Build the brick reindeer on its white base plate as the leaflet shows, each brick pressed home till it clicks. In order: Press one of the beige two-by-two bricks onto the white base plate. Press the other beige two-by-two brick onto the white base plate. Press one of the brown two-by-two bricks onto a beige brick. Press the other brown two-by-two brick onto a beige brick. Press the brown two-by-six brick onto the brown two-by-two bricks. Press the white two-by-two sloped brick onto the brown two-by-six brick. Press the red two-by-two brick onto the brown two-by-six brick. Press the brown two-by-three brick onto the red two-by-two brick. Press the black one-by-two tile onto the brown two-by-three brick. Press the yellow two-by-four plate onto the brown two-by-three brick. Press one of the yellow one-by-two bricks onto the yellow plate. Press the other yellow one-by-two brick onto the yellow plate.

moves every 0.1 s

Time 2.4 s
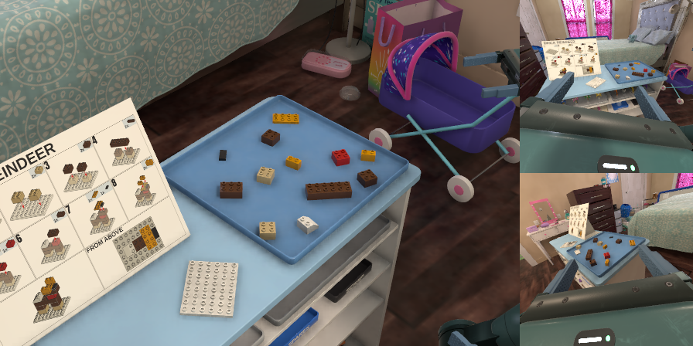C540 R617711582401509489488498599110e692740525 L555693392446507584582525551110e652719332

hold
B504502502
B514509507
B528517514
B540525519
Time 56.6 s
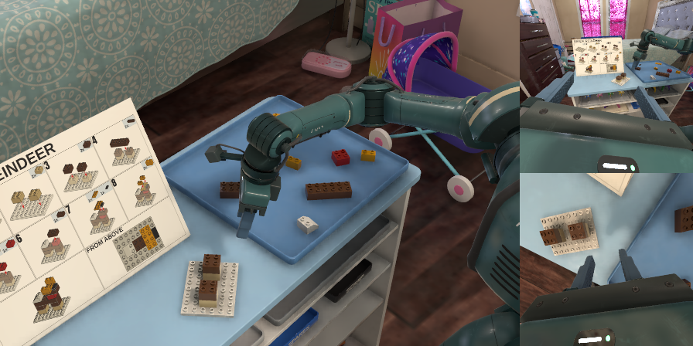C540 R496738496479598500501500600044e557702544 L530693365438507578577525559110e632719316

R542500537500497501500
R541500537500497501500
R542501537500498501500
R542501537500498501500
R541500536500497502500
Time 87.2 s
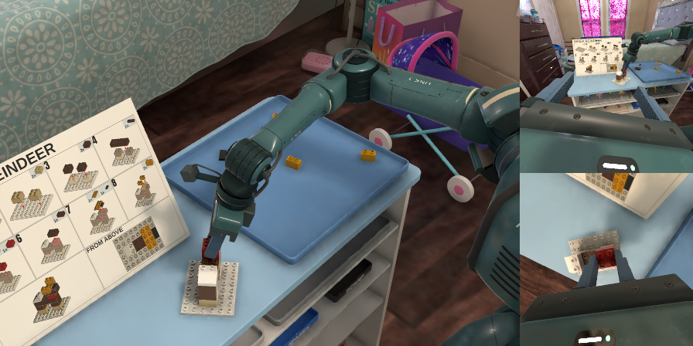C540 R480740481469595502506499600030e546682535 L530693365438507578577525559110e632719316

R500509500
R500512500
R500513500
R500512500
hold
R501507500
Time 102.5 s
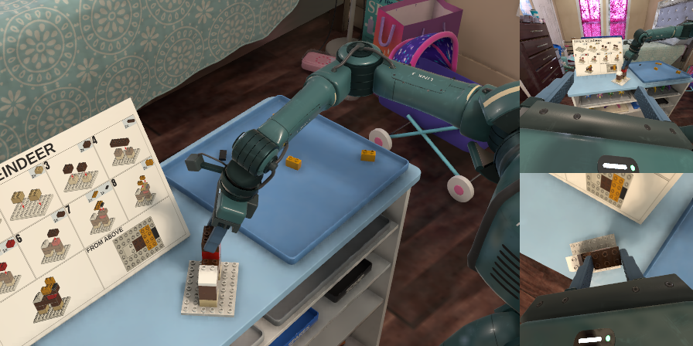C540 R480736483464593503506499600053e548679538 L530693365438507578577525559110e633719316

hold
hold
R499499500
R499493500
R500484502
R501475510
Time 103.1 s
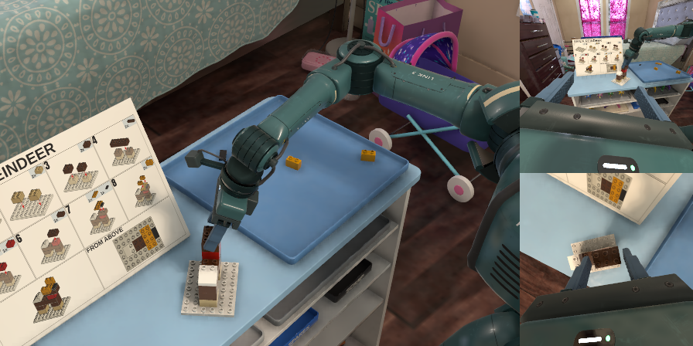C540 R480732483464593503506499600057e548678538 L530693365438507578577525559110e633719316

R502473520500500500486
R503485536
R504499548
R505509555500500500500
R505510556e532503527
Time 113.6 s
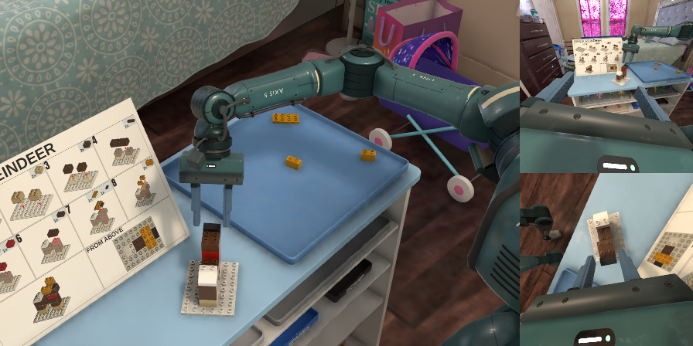C540 R480729485498591459400500505042e548681539 L530693365438507578577525559110e633719316

hold
hold
R500500500500500500460
R500500500500500500460
R500501500500500500460
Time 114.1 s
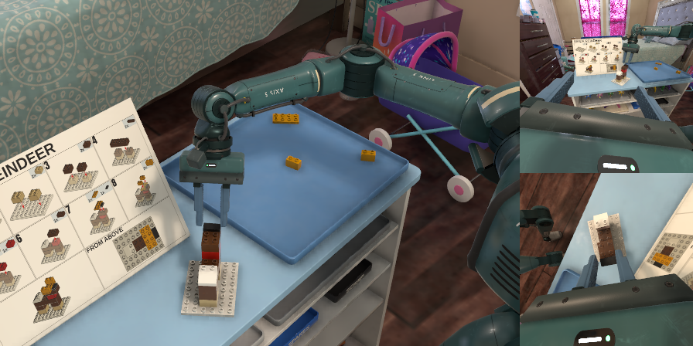C540 R480729484498591459400500505028e548681539 L530693365438507578577525559110e633719316

hold
hold
hold
hold
hold
hold
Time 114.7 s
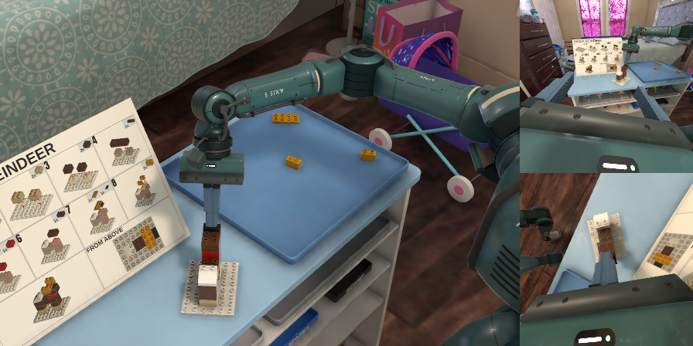C540 R480729485498591459400500505000e549681539 L530693365438507578577525559110e633719316

R500503500
R500506500
R500506500
R500504500
R500504500
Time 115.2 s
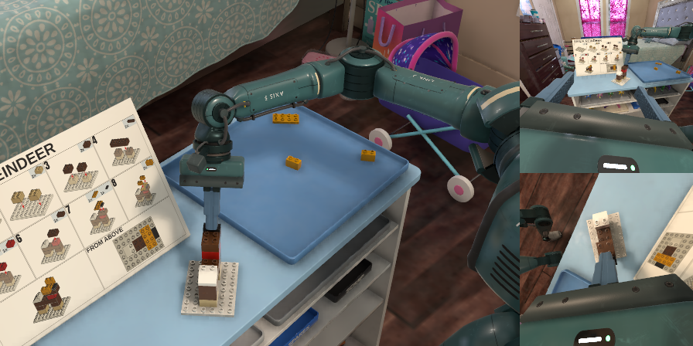C540 R480731484498591459400500505000e549682539 L530693365438507578577525559110e633719316

R500505500
R500506500
hold
R501503500
R501501500
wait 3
R500500500
R500495500500501500500
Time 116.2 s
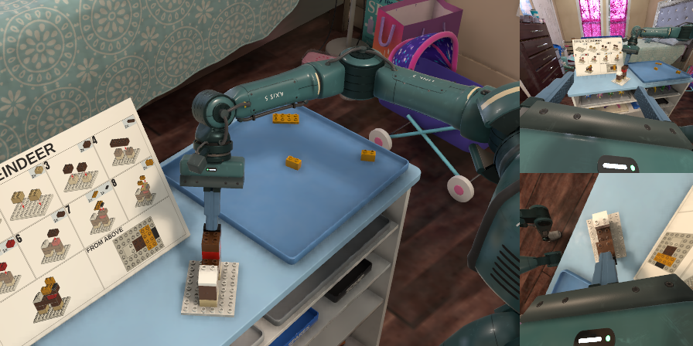C540 R480731485498591459400500505000e549683539 L530693365438507578577525559110e633719316

R500489500500503500500
R500482504500509500500
R501481509501515500540
R503487514501519500540
R504494518500520500540
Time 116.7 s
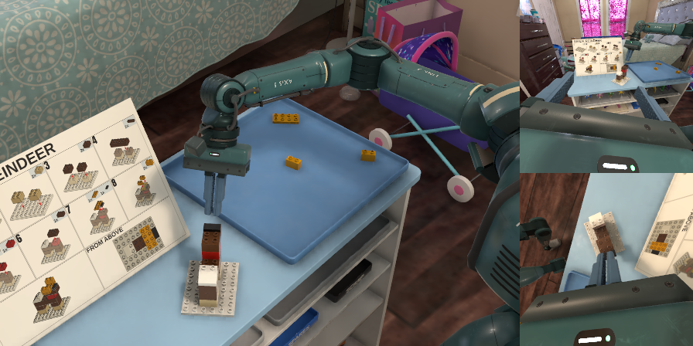C540 R481724488490592461403500525009e552679544 L530693365438507578577525559110e633719316

R505500521500520500540
R506502523500519500540
R507503525500519499540
R507504528500520499539e520497517
R508505528500520500500e522497516
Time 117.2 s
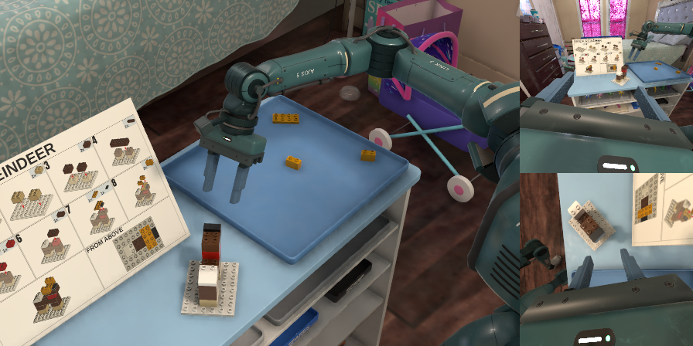C540 R484725501477592467418500558054e562678553 L530693365438507578577525559110e633719316

R508504528500519500500e522499515
R508504528500519500500e520499513
R508505529500520499500
R508504529500520499500
R508505529501520499500
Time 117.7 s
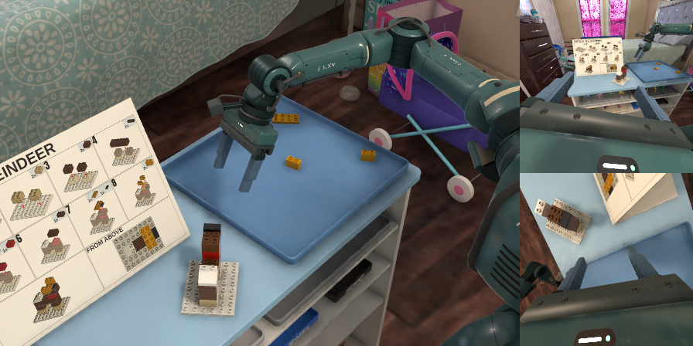C540 R488727516467592477444501583075e573678560 L530693365438507578577525559110e633719316

R508504528501519500500
R508504528500519500500
R508504529500520500500
R508505529500520499500
R509505529500519499500
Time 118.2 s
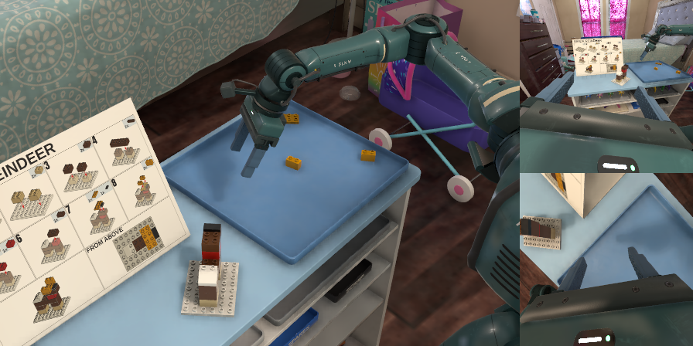C540 R493729531462592491477500597075e583678565 L530693365438507578577525559110e633719316

R509504529500519500500
R509504529501520500500
R509504529501520499500
R509504529500520499500
R509504529500520500500
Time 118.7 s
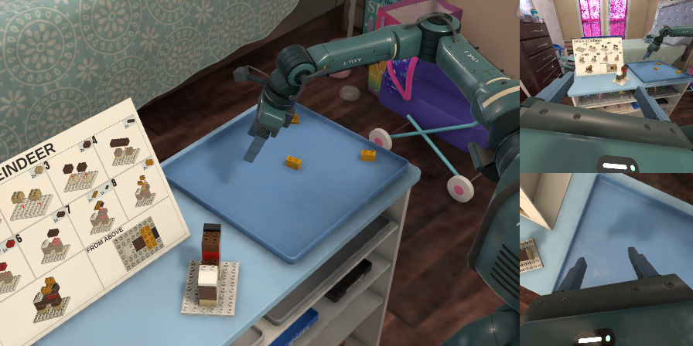C540 R498731546462592505513500599075e590679567 L530693365438507578577525559110e633719316

R510504528500519500500
R510504529500519500500
R510504529500520499500
R510505529500520499500
R509505528500520500500
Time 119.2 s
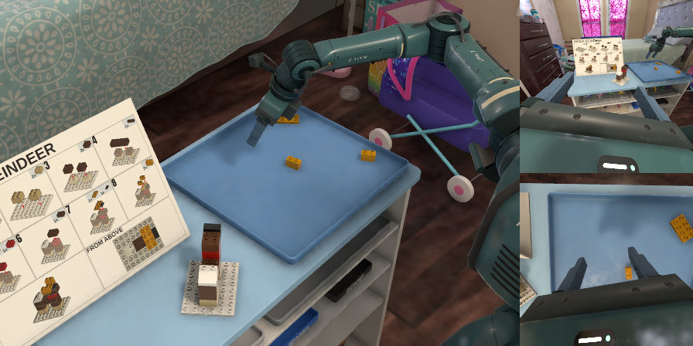C540 R503733562466592518548500588075e594679568 L530693365438507578577525559110e633719316

R510504529500520500500
R511504529500519499500
R511504529500519499500
R510504528500520500500
R510504528500520500500
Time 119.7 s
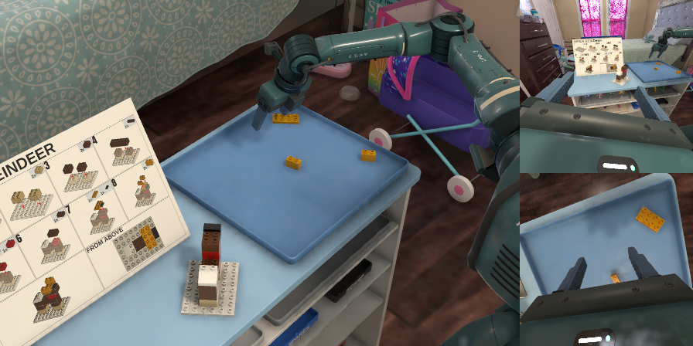C540 R509736577475593528576500565075e596679568 L530693365438507578577525559110e633719316

R510504528500520500500
R511505528500520500500
R510505526500519499500
R509505525500519499500
R508505523500520500500
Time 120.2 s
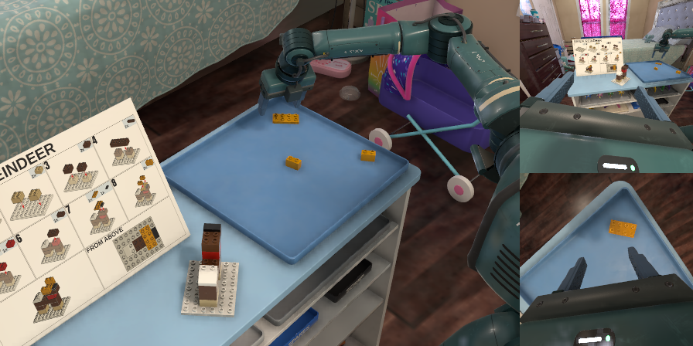C540 R514738591487593535594500534075e595680568 L530693365438507578577525559110e633719316

R509507521500520500500
R508511521500519500500e492499499
R508514521500518500500
R505513517500514500500
R503511510500510500500
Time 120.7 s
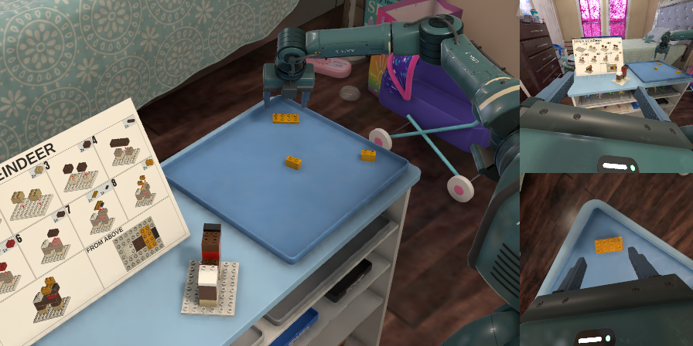C540 R518744602499593537600500502075e591680567 L530693365438507578577525559110e633719316

R501507504
R501505502
hold
R500502500
hold
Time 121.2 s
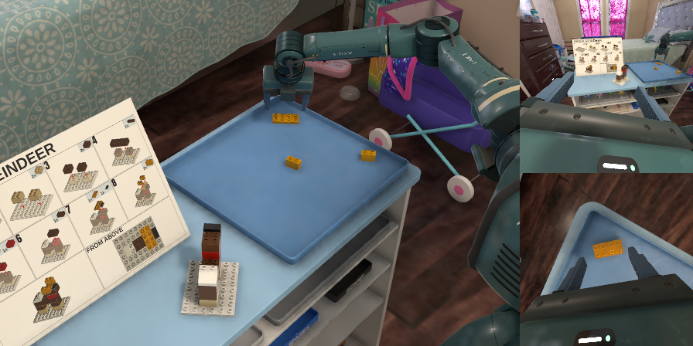C540 R519746603500593537600501498075e590681567 L530693365438507578577525559110e633719316

hold
hold
R500506502500501499500
R501512505
R501517506
R501517506
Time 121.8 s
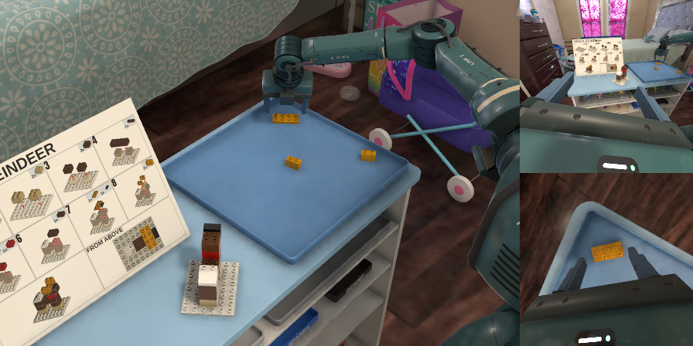C540 R519750605502593537600500497075e588682566 L530693365438507578577525559110e633719316

R501515505
R501511505
R500508503
R499505502
hold
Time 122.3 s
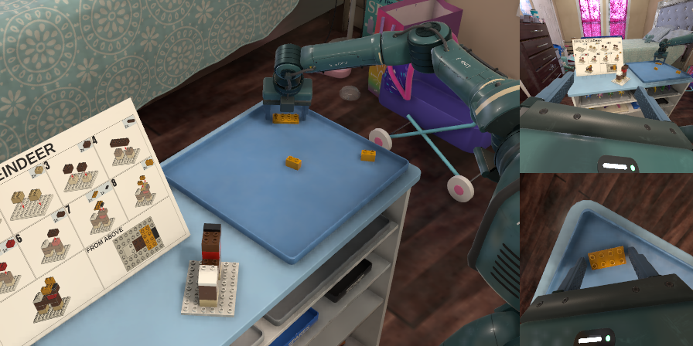C540 R519756607502593537600500497075e587684566 L530693365438507578577525559110e633719316

R500501500
hold
R501500500500500500460
R500500500500500500460
R500500500500500500460
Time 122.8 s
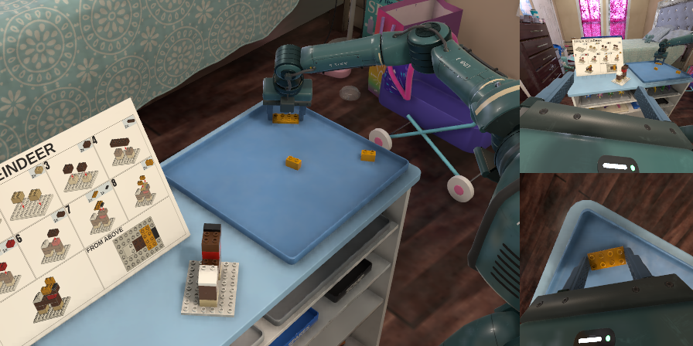C540 R519756607501593537600500497063e587684566 L530693365438507578577525559110e633719316

R500500500500500500490
R500500500500500500490
R500500500500500500490
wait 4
R500493500
R500484500
R499475500500495500500
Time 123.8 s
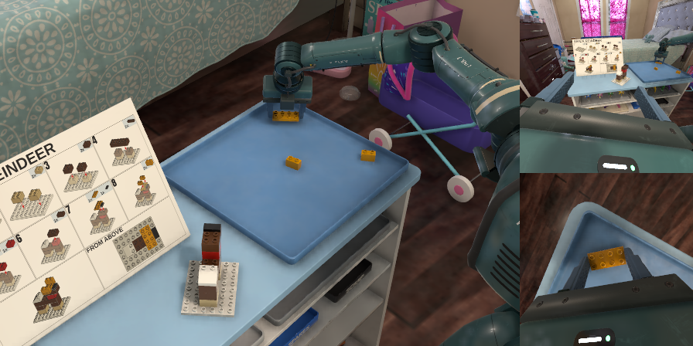C540 R519753607501593537600500497063e588683566 L530693365438507578577525559110e633719316

R498471498501489500500
R497472495501485500500
R495476491500482500500
R494481486500481500500
R493485482500481500500
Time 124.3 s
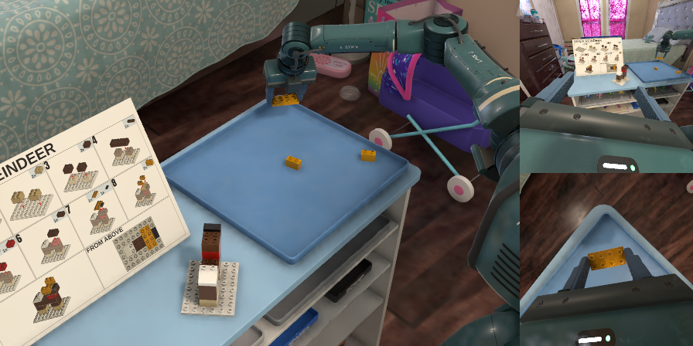C540 R517740603491593537597500524063e594680568 L530693365438507578577525559110e633719316

R491488478500481500500
R490491475500481500500
R490494472500481500500
R490495470499480500500
R489496470499480500500
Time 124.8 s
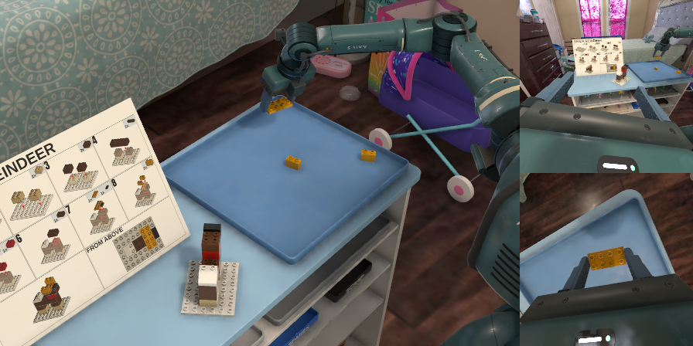C540 R512736589479593531582499557063e598679569 L530693365438507578577525559110e633719316

R489496470500481500500
R489496469500481500500
R489496469500481500500
R489496469500481500500
R490496469500481500500
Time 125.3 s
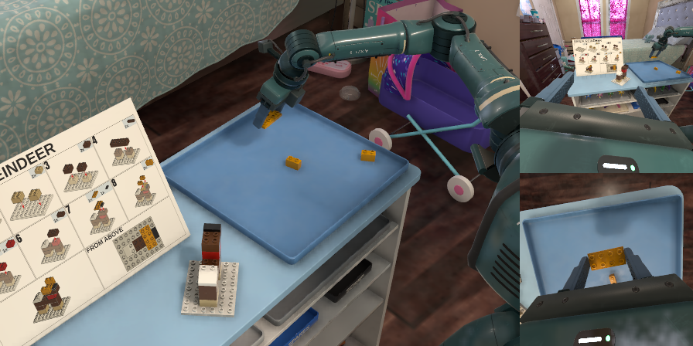C540 R506733573470593523558499582063e597679568 L530693365438507578577525559110e633719316

R490495469499481500500
R490495469499481500500
R490495468500481500500
R490496469500481500500e491496498 Le500500499
R490496469500481500500
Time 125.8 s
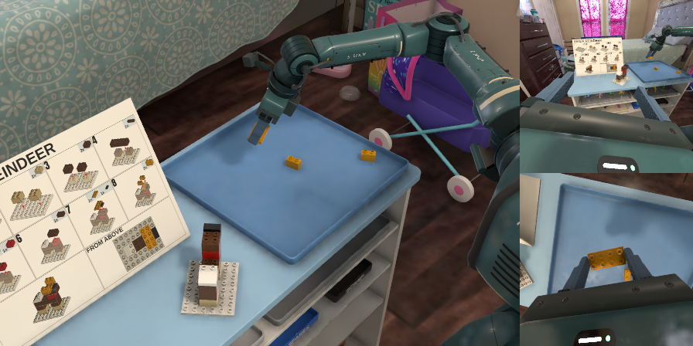C540 R501731557465593510526499596063e593678568 L530693365438507578577525559110e633719316

R490495469500480501500
R491496468500480500500
R491496469499481500500
R490496469499481500500
R491496469500481500500
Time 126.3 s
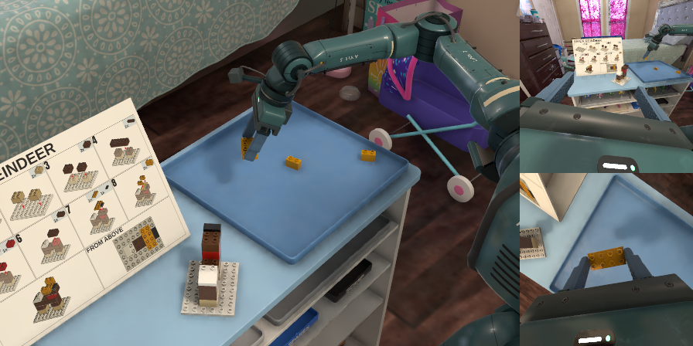C540 R495729540463593497491500600063e586678566 L530693365438507578577525559110e633719316

R491495469500481500500
R491495469500481500500
R491496469500481500500
R491496469500481500500
R492496469500481500500e481497492
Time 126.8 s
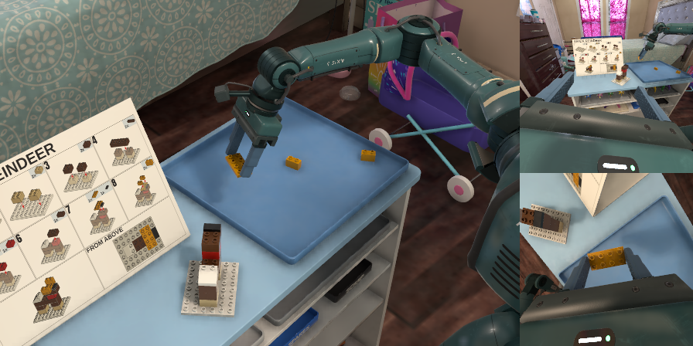C540 R490726524466593485457499590063e577678562 L530693365438507578577525559110e633719316

R492496469499481500500e481496490 Le501499500
R491495469499481500500
R491495469500481500500
R492495469500481501500
R492496470500481501500
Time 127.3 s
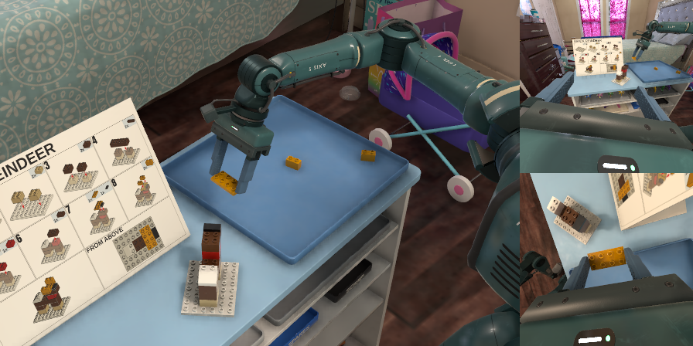C540 R486724507474593473428499570063e566677556 L530693365438507578577525559110e633718316

R492496470500481500500
R492496470500481500500
R492496470500481500500
R493496471500481500500
R493498474500481500500
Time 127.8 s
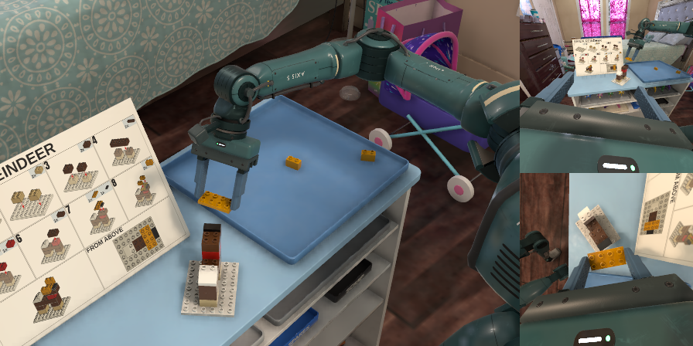C540 R482722491485593466409500540063e555677546 L530693365438507578577525559110e633718316

R494500477500481501500
R495505479500481501500
R496509482500483500500
R498511488500487500500
R499510495500491500500
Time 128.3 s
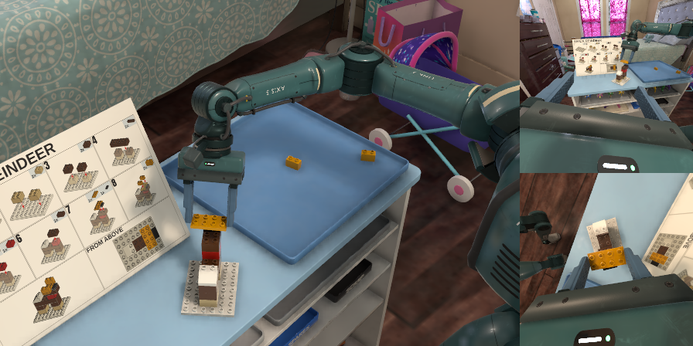C540 R479725481496593463400499510063e547679537 L530693365438507578577525559110e633718316

R500507499500495500500
R500505500
hold
R500502500
hold
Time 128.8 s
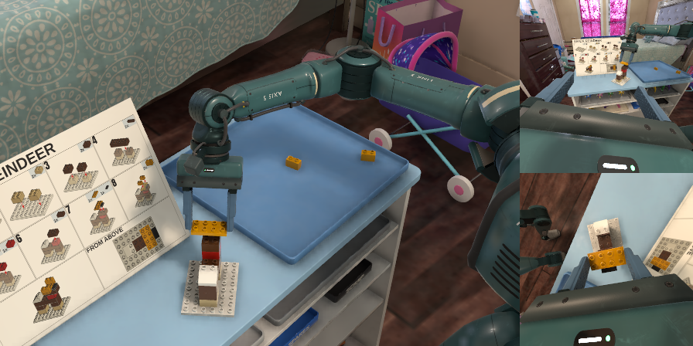C540 R479727481497593463400499506063e546680536 L530693365438507578577525559110e633718316

R500501500
hold
R500501500
hold
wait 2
R501503499
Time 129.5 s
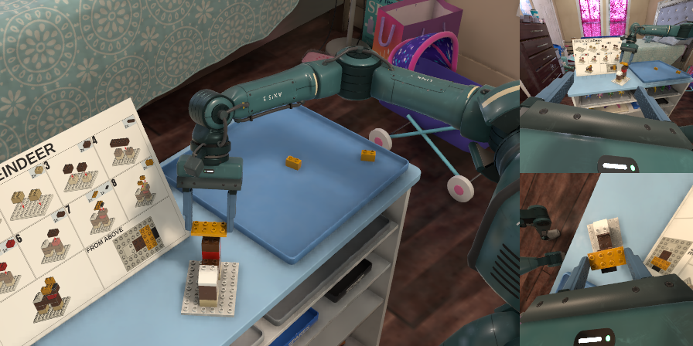C540 R479728481497593463400499506063e546681536 L530693365438507578577525559110e633718316

R501505498501500499500
R501507498
R501506498
R501505499
R500503501
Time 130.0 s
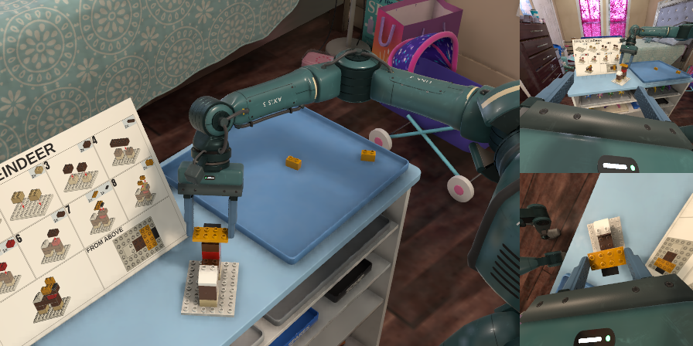C540 R480731480498593464400500506063e546682536 L530693365438507578577525559110e633718316

R500502501
R500502501
R500503500
R500504500
R500506500
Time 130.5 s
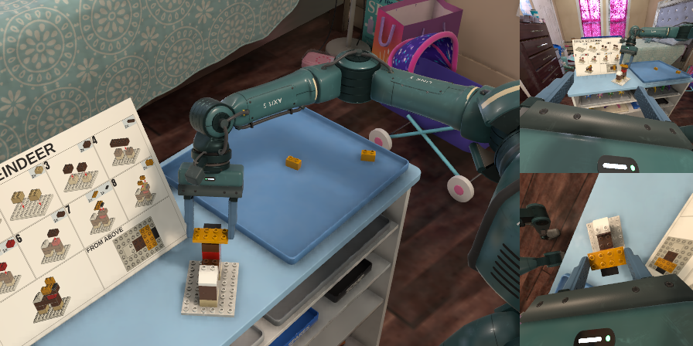C540 R480732480498593464400500506063e546682536 L530693365438507578577525559110e633718316

R500508500501500499500
R500510500
R500511500
R500510500501500500500
hold
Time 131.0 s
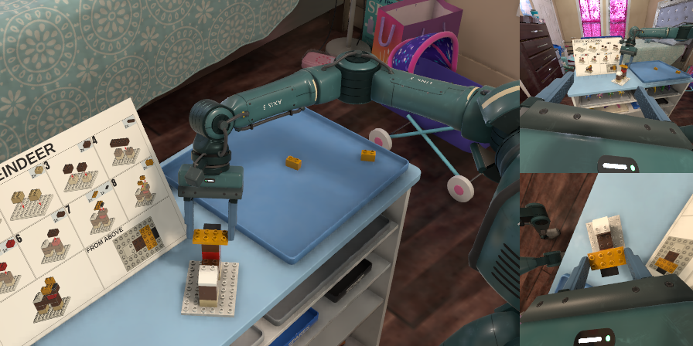C540 R480732480498593464400500506063e546683536 L530693365438506578577525559110e633718316

R500505500e501498501
R500501500500500500500e500496501
R500500500
hold
hold
hold
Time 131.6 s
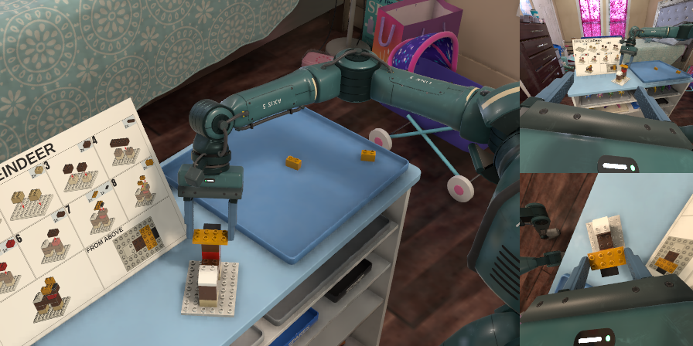C540 R480732480498593464400500506063e546682536 L530693365438507578577525559110e633719315

R500500500500500500511
hold
hold
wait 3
R500499500
R500493500
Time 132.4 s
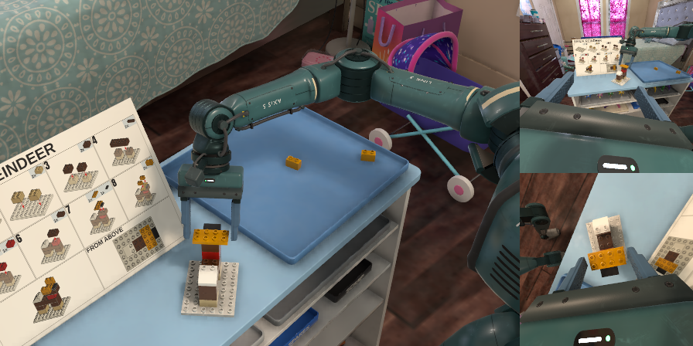C540 R480732480498593464400500506074e546681536 L530693365438507578577525559110e633719316

R501486501500501500500
R506479506500506500500
R512477513501512500460
R521485522501516500460
R528496528501518499460
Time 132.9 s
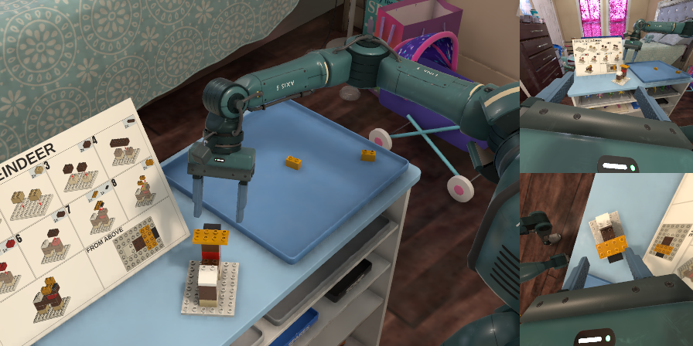C540 R485723485493594466402500520060e552677543 L530693365438507578577525559110e633719316

R534504533500519499467
R537506536500519499500
R539507537501519499500
R538507537501518499500
R538507537501518499500
